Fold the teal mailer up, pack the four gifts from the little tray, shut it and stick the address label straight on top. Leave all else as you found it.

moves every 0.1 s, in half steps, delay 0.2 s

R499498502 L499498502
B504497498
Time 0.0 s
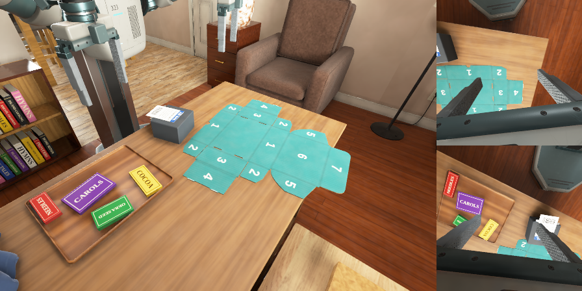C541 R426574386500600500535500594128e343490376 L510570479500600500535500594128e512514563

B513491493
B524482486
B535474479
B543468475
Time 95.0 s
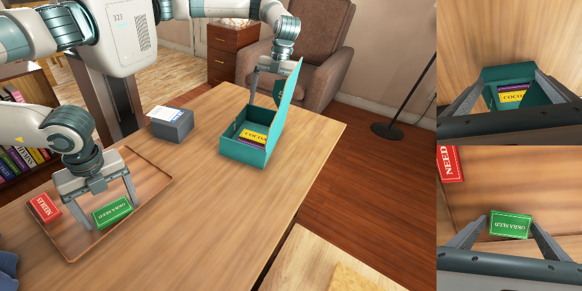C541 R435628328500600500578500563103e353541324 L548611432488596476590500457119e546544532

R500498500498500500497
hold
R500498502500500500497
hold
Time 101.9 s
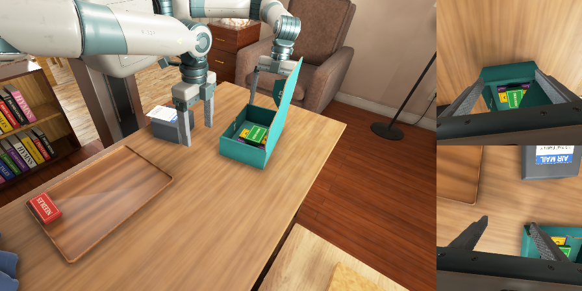C541 R480604376501600500554500584094e412519328 L548611432488596476590500457119e546544533

R327504414500506502500e291542470
R327504414499506502497
R327504414499506502500
R327506414499506504497
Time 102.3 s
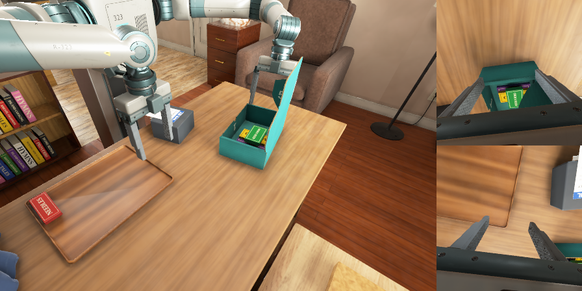C541 R449604360501600500557499582088e377525322 L548611432488596476590500457119e546544533

R327506414501506504500
R327506414501506504497
R327510414499508502500
R329518413499506502497e334618595
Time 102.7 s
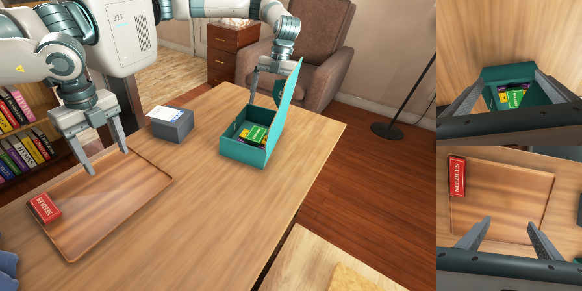C541 R424605347501600501560499580082e341541328 L548611432488596476590500457119e546544532

R339546419499506502500
R355572428499504502497
R398566452499504504500
R443540475499502504497
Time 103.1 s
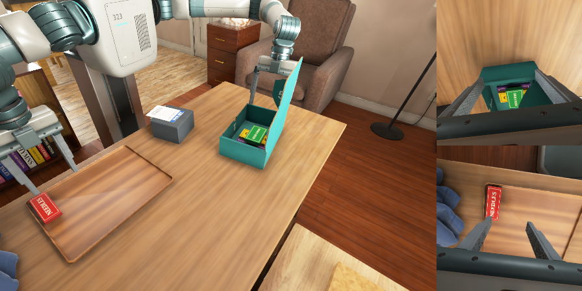C541 R395613333502600501562499578076e315560345 L548611432488596476590500457119e546544532

hold
R493504498499500502497
hold
R498500500498500500497
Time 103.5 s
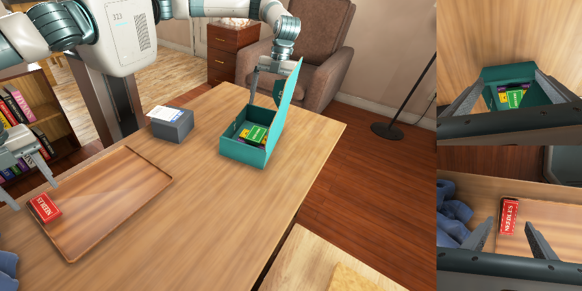C541 R391616331500600500563500578070e310563350 L548611432488596476590500457119e546544532

hold
R500498502500500500497
hold
R500498502500500500497
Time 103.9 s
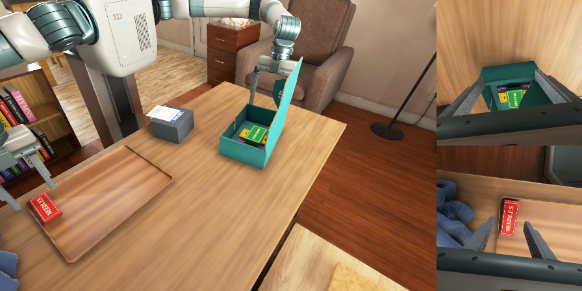C541 R390616331500600500563500578064e309563350 L548611432488596476590500457119e546544532

hold
R500498500500500500497
hold
R500498502500500500497
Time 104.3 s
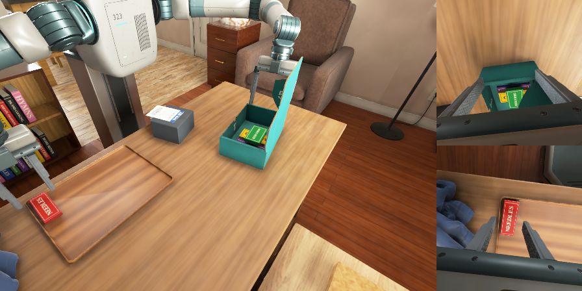C541 R390616331500600500563500578058e309563350 L548611432488596476590500457119e546544532

R500498502
R500500502500500500497
R502518500
R502546500e500482498
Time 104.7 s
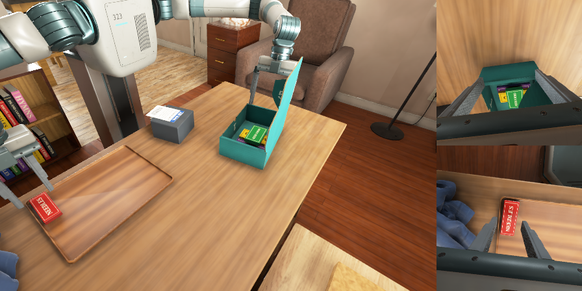C541 R390616330500600500563500578052e309563350 L548611432488596476590500457119e546544532

R502558500e498480499
R502554500498498500500e500486498
R502538500e498498500
R500522502500500500497
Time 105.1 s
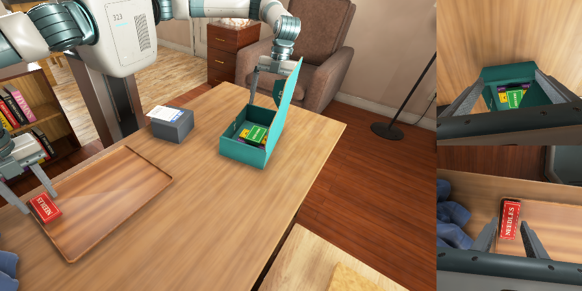C541 R391625330500600500562500578052e309561350 L548611432488596476590500457119e546544532

R509510512500500500500
R522504530
R524506533
R518508524
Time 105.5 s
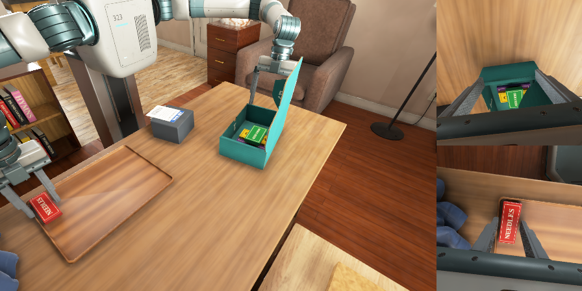C541 R393627332500600500562501578049e309560349 L548611432488596476590500457119e546545532

R507510511
R500510502502500500497
hold
R499512502501500498497
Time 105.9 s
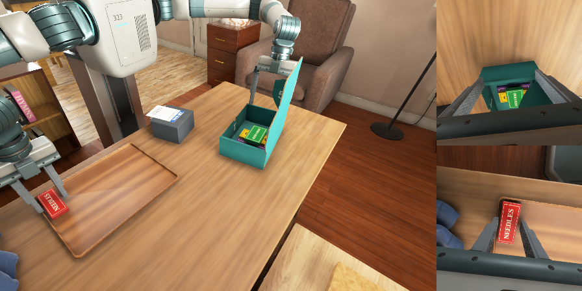C541 R394627334499600499562501578047e311559348 L548611432488596476590500457119e546545532

hold
R500512502503500497497
hold
R501510504503500497497
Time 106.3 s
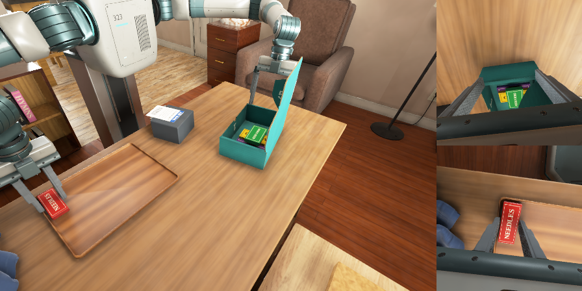C541 R394627334499600498562502578041e311559348 L548611432488596476590500457119e546545532

hold
R501510504503500497497
hold
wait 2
R515458511e511504493
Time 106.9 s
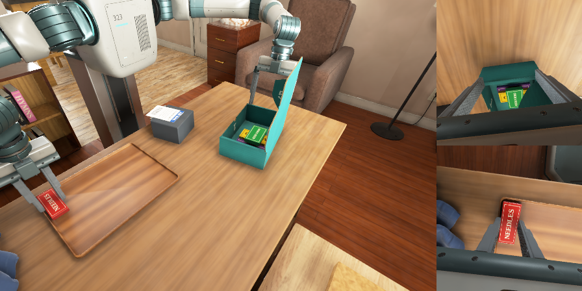C541 R394627334499600499562501578039e311559348 L548611432488596476590500457119e546545532

R531408519e527492477
R566374534501498498500e562466448
R596380551e595438424
R625416567500496502500e630416409
R645452574500494502500e657402407
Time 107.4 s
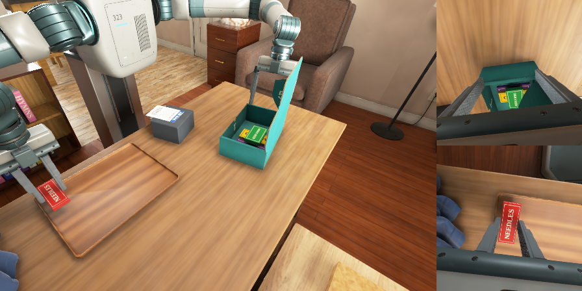C541 R400614337500600500562500578039e319555341 L548611432488596476590500457119e546545532

R653478581e679396416
R657490582500494500500
R660494585501494498500
R662496585501494498500
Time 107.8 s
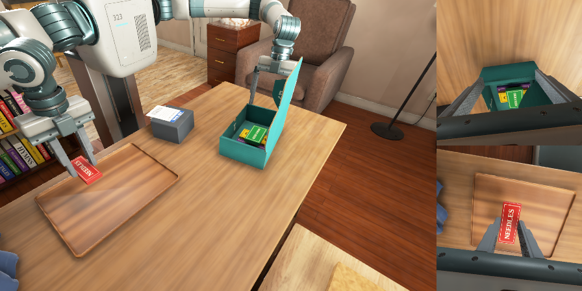C541 R424605348499600499560501580039e346539326 L548611432488596476590500457119e546544532

R662498585501494498500e708430485
R662498585501494498500e706438502
R662498583501494498500e700446518
R662496583501494498500
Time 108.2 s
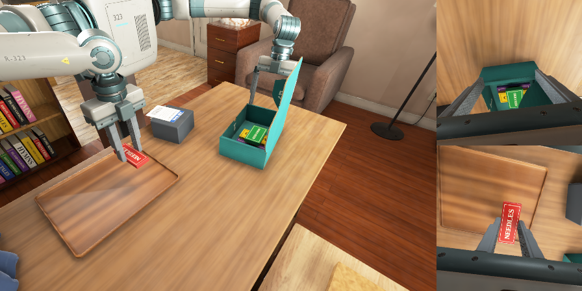C541 R453605363499600499557501582039e381526322 L548611432488596476590500457119e546544532

R662496583501494498500
R662496583501492498500
R662498583500492498500
R664498582500492498500e666494575
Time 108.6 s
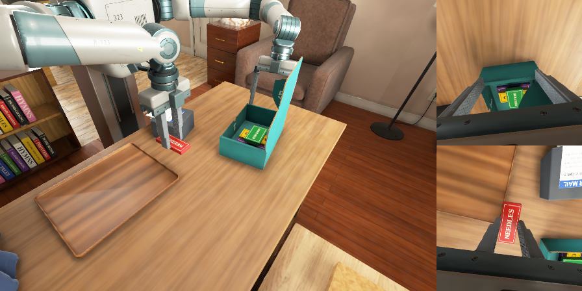C541 R479604376499600500554501584039e412520328 L548611432488596476590500457119e546544532

R663500580500492498500e658502584
R663502580501490498500e649508592
R663504578501490498500e641512600
R660510577500490498500
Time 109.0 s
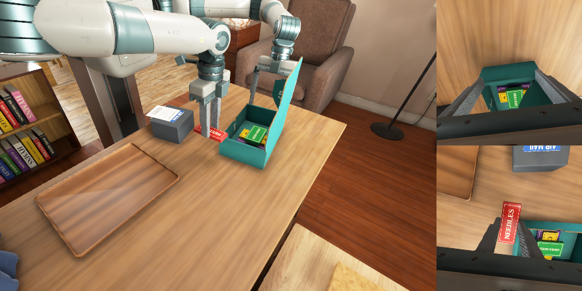C541 R506604389499600500550501587039e439519341 L548611432488596476590500457119e546544533

R645538572499492496500
R622566563499494496500
R580578543
R542570521
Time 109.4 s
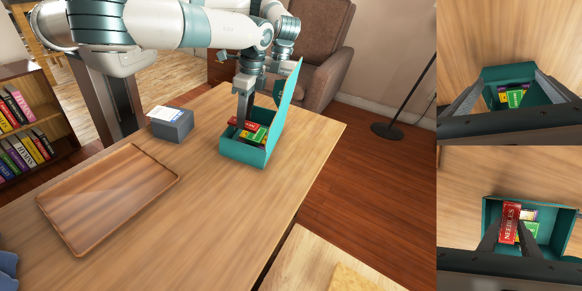C541 R528607400499600500546501589039e460525358 L548611432488596476590500457119e546544533

R515550505
R505532497
hold
R500510498500500500514
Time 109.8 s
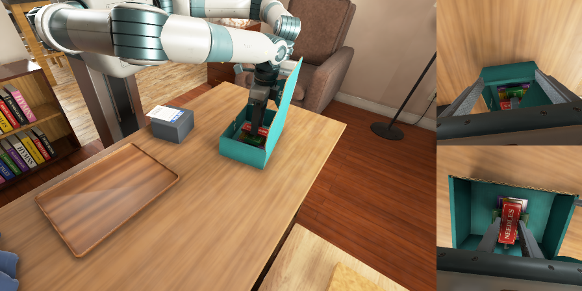C541 R536618404500600500545501589040e465531362 L548611432488596476590500457119e546544533

hold
hold
hold
hold
hold
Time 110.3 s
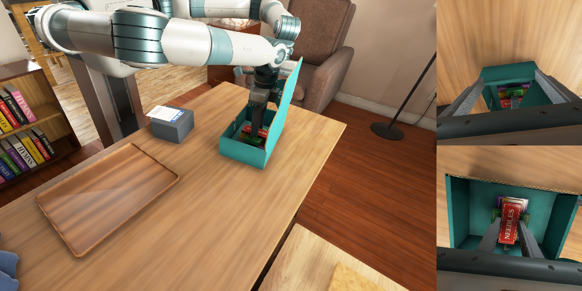C541 R536618404500600499545501589039e465531362 L548611432488596476590500457119e546544532

hold
hold
hold
hold
R500478500
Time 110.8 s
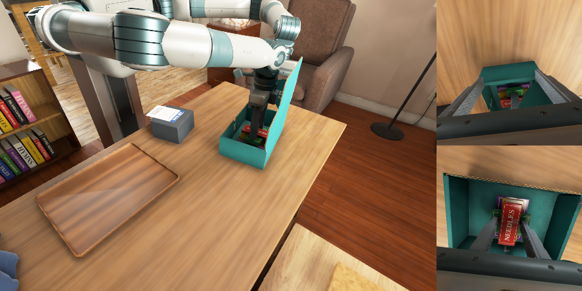C541 R536619404500600500545501589054e465532362 L548611432488596476590500457119e546544533

R495454495502498500478e493474496 L495524503
R466418479501496498500e464444470
R436398456503488495471
R417406421505464486500
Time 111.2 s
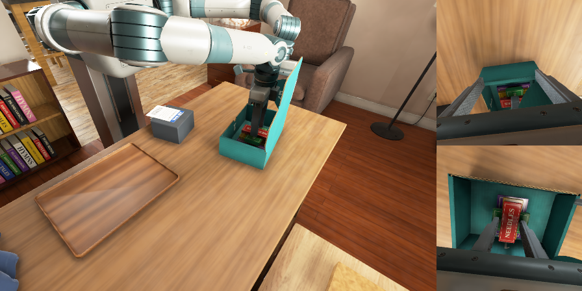C541 R533611402500600500544500590020e463528360 L548611432488596475590500457119e546544533

R412428391511436479490
R414452371514414472500e330514366
R420462365515406468500
R443470372516404463500e336568397
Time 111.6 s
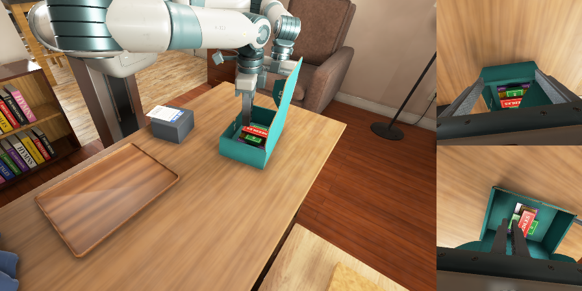C541 R521600387510599506516492598009e441523342 L548611432488596475590500457119e546544533

R470478382517408459491e368610422
R509486393520412454500e414638451
R545494403523418451500e467650481
R566500414525424451500e514644507
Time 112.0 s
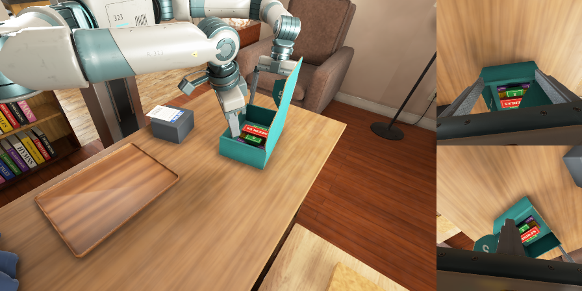C541 R515595368524594525461485591000e417537327 L548611432488596476590500457119e546544533

R572502423524430453500e548628528
R571504436522436456500e576596542
R577504461520446462500e601554552
R589504487517456469500
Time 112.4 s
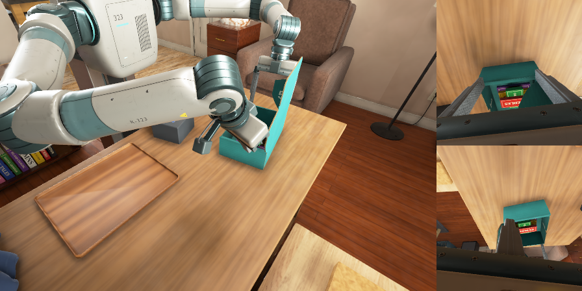C541 R527595352532579552422491561000e421558329 L548611432488596476590500457119e546544533

R590502515513466476500
R573500546506478484500
R539500567502490493515
R491500566
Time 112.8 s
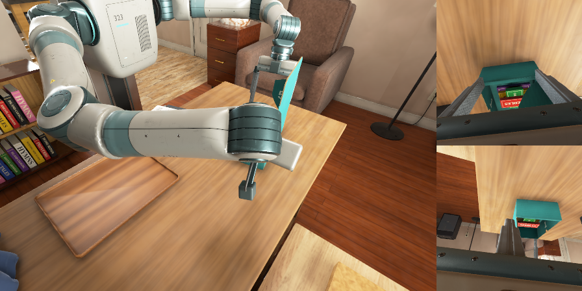C541 R539595354531571564411498545000e438560339 L548611432488596476590500457119e546544533

R457498553500500500540
R457498545500500500530
R477496549500498500520
R499496556e499506502
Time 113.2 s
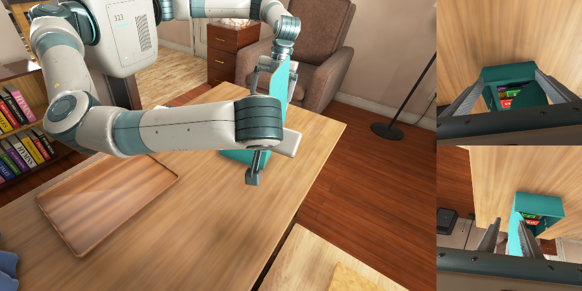C541 R535596361531571563411499545045e433565336 L548611432488596476590500456119e546544533

R513498563502498500496e510502508
R523500569e524504515
R529500569502500500488
R538500565
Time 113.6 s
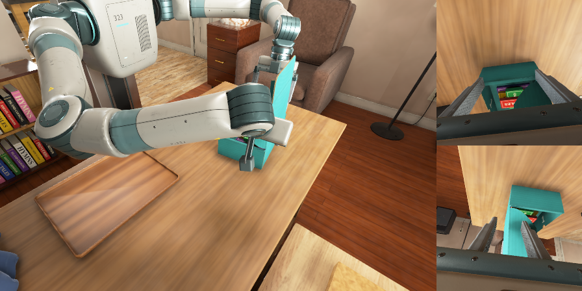C541 R537595372531571564410499544044e433565336 L548611432488596476590500456119e546544532

R544500555500502500465
R541500542
R530500530500500500485
R517500521
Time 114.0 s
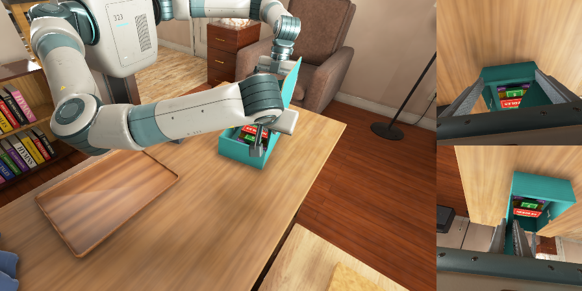C541 R542595379531571564410499544008e438566340 L548611432488596476590501456119e546544533

R510502518
hold
R506504515502504500533
R507504511
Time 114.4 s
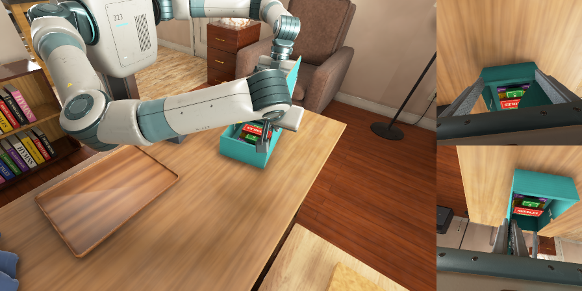C541 R543595380529572563410499543007e441565341 L548611432489597476591500458119e546544533

R502504501502504500540
R480502476502504500524
R458498453501502498517
R445500427 L495524503501504498500
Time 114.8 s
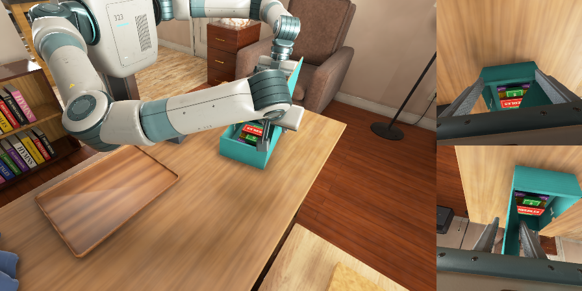C541 R542595379530571564410498544064e440566341 L548611432488596476591501458119e546544533

R449490416496500501496e454482470
R463464431483502506500e483454479
R479434456469504509497e505424488
R488414474460504512500e518408498
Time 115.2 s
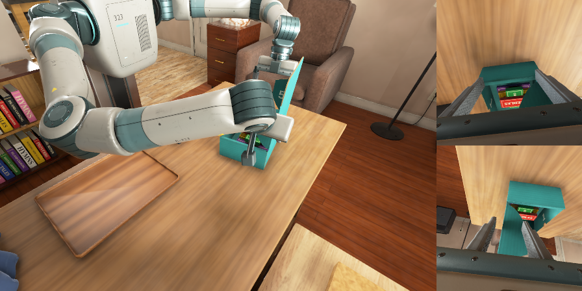C541 R535594368530572562411499545060e432564335 L548611432488596476591500458119e546544533

R491416481460504512500
R495440489
R497470495485502506500
hold
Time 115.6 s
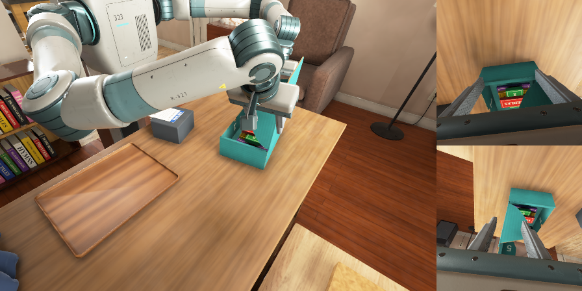C541 R533581364527585545412503547057e434550335 L548611432488596475591500458119e546544533

hold
R500498500500500500500
R500498500500500500491
R514468505484498510500
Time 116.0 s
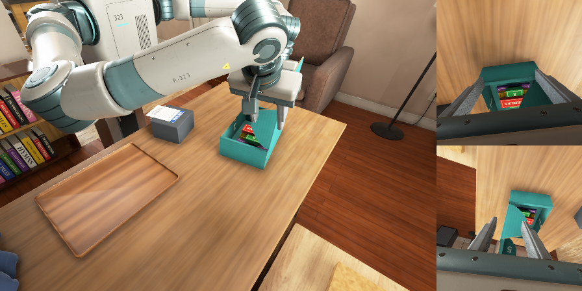C541 R533580364526587543412503547057e435548335 L548611432488596476591500458119e546544533

R531426511463494525489
R551410543444494534500
R561426582439496535489
R564466612443498530500
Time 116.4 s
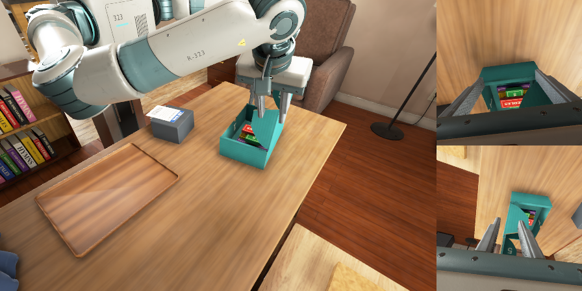C541 R539570367513596526410501544030e447537343 L548611432488596476591500458119e546544533

R563502627454500521486e618446649
R549522603466500506500
R529524563475500490492
R513518521478502470500
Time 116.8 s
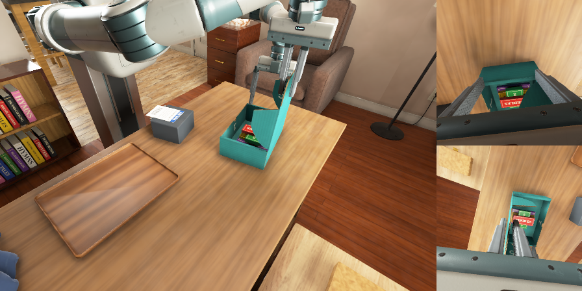C541 R549570386502600500410502543005e467526366 L548611432488596475591500458119e546544533

R507512502477500454497
R507510496474500442500
R509512496469500431505
R511512495465498424500
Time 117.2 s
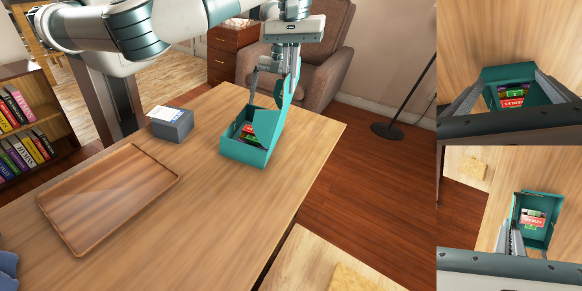C541 R550571387522597488413526542002e461527359 L548611432488596475591500458119e546544533

R511514495462498419500
R511512495461498415500
R511510495461498415500e459560456
R511508495464498418497e473560472
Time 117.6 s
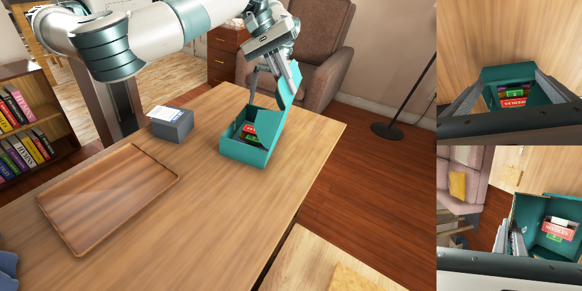C541 R552573386565568467438573530005e452534348 L548611432488596475591500458119e546544533

R511506495464496420500e484560483
R512504497465498422505e495574495 Le502512493
R511506495463498424500e503590505
R511508495464498426500e508602515
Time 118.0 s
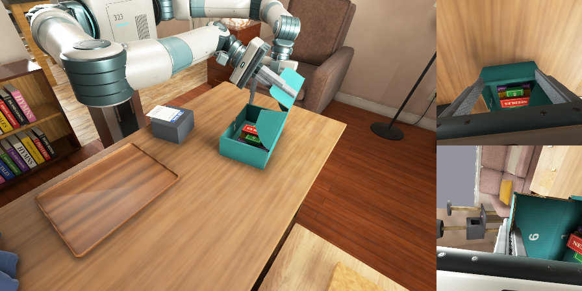C541 R554574385585530458473595513004e448544344 L548611432488596475591500458119e546544533

R510510498467498432497e509598519
R508510498471498439500e509584520
R502506500482498459505
R497504503492500485500
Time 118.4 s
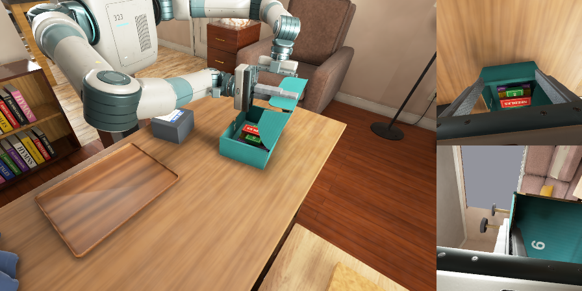C541 R556575384589482457516598492002e450559347 L548611432488596475591500458119e546544533

hold
R496506501501500504497
hold
R502504500500500502505
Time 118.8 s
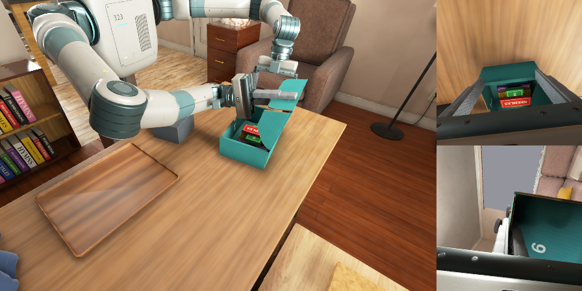C541 R555574385588479457519598491002e450562347 L548611432488596475591500458119e546544533

hold
hold
R502506500500500500497
hold
